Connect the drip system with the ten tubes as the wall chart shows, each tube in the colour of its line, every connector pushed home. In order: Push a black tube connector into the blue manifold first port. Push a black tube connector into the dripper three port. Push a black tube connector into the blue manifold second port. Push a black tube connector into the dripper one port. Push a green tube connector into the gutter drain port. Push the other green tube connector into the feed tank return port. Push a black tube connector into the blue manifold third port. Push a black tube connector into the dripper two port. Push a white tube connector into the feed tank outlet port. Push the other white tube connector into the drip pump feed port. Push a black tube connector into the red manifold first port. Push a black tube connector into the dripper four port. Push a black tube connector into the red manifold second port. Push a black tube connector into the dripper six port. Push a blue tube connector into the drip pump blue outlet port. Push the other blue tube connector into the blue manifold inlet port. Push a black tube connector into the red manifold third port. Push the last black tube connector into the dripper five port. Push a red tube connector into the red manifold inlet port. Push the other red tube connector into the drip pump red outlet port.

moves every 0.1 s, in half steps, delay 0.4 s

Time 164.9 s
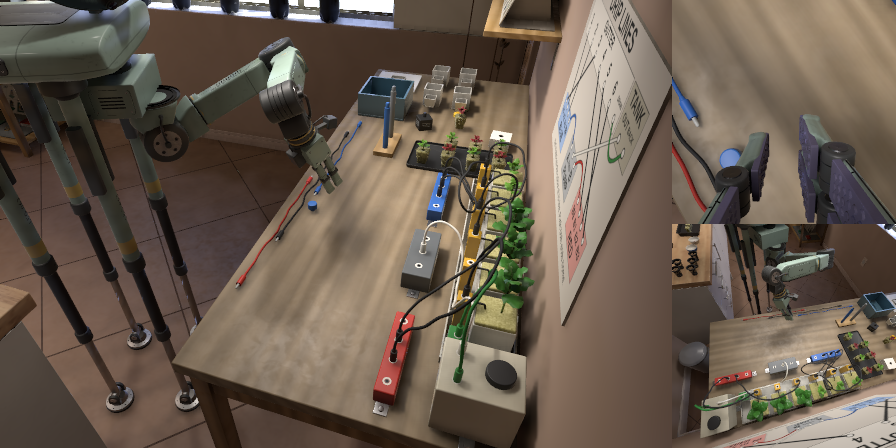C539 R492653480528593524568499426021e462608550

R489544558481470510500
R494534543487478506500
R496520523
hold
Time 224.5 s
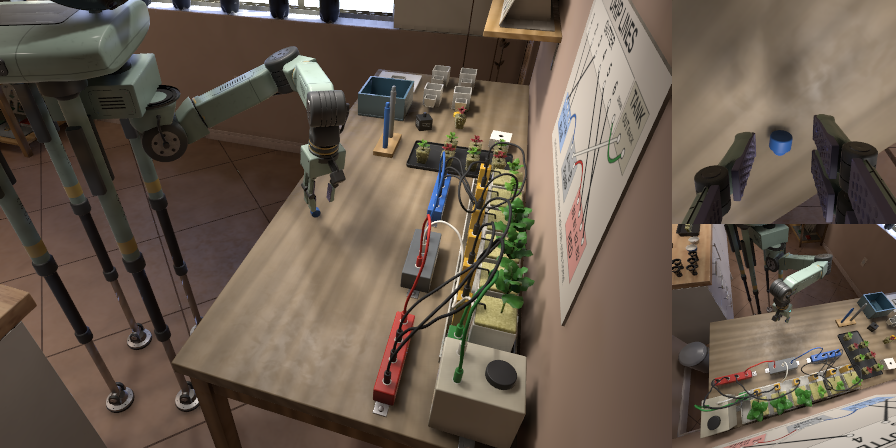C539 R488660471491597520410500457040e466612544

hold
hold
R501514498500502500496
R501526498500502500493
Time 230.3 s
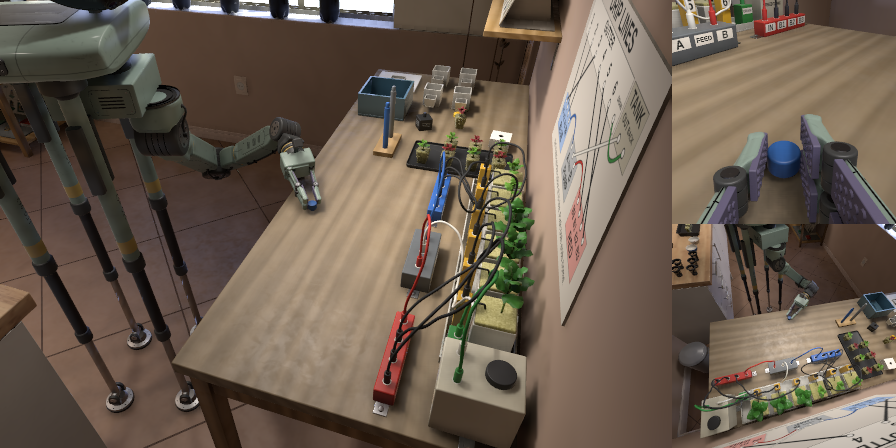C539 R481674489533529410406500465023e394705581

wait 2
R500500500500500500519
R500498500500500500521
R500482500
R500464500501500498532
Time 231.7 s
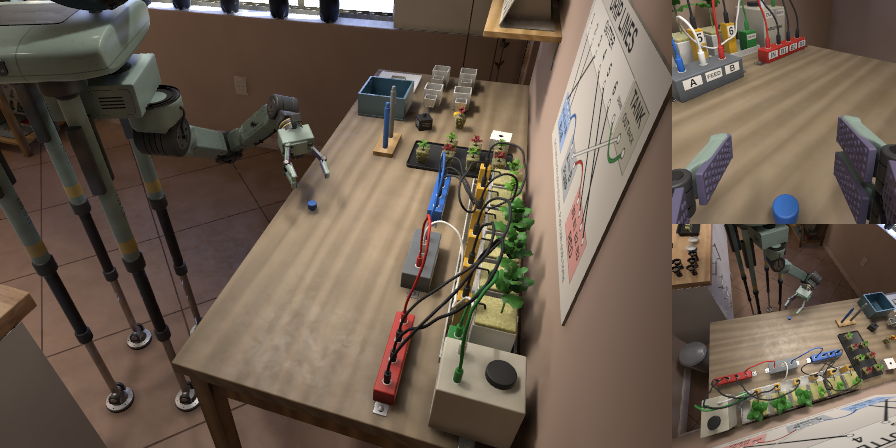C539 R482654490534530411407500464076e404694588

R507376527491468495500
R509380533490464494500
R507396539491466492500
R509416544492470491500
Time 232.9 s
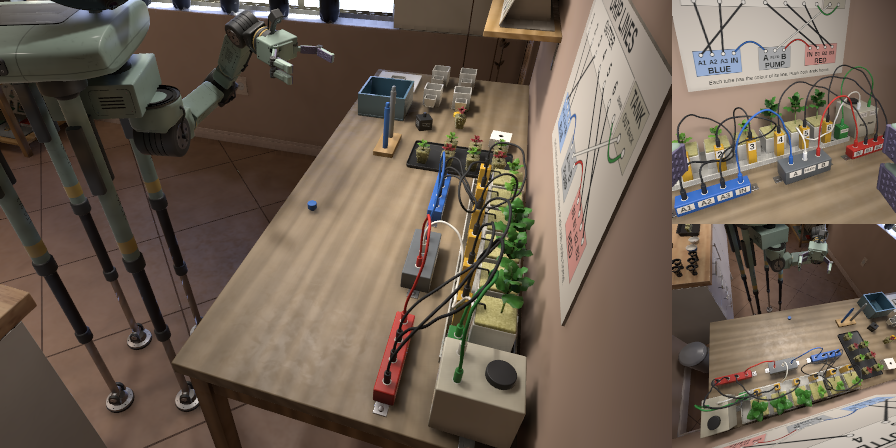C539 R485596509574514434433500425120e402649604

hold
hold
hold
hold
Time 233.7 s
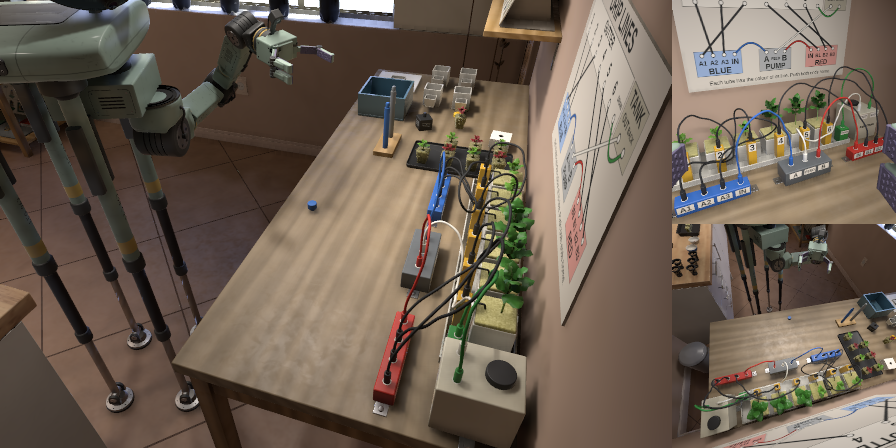C539 R485596508574514434434500425120e402649604

hold
hold
hold
hold
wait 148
done
